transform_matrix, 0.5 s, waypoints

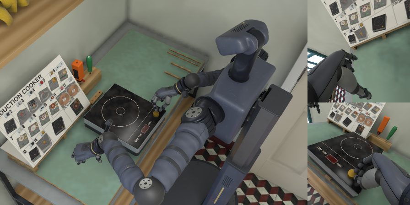R 336 52 937, -3 37 -93, 91 39 12, 3, tips 15 40 123, 24 58 124, 6 58 124, -9 41 64, -21 39 58. L 411 480 963, 0 0 -100, -88 -48 0, 71, tips 15 12 123, 16 -104 124, 6 -44 74, -10 -40 66, -21 -39 59. Base. Camera -142 923 2253, 31 -53 -79, -80 -59 8
right matrix: -0.405 0.914 -0.033 0.336 0.846 0.388 0.366 0.052 0.347 0.121 -0.930 0.937; gripper: 0.003; thumb: 0.015 0.040 0.123; index: 0.024 0.058 0.124; middle: 0.006 0.058 0.124; ring: -0.009 0.041 0.064; little: -0.021 0.039 0.058
left matrix: 0.478 -0.878 -0.002 0.411 -0.878 -0.478 -0.001 0.480 -0.001 0.002 -1.000 0.963; gripper: 0.071; thumb: 0.015 0.012 0.123; index: 0.016 -0.104 0.124; middle: 0.006 -0.044 0.074; ring: -0.010 -0.040 0.066; little: -0.021 -0.039 0.059
base: 0.000 0.000 0.000

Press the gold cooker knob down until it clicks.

right matrix: -0.395 0.918 -0.035 0.336 0.847 0.379 0.372 0.060 0.355 0.117 -0.928 0.931; gripper: 0.011; thumb: 0.015 0.034 0.124; index: 0.024 0.060 0.125; middle: 0.006 0.061 0.125; ring: -0.010 0.041 0.067; little: -0.021 0.039 0.060
left matrix: 0.478 -0.878 -0.002 0.412 -0.878 -0.478 0.000 0.480 -0.001 0.002 -1.000 0.963; index: 0.016 -0.105 0.124; ring: -0.010 -0.040 0.065
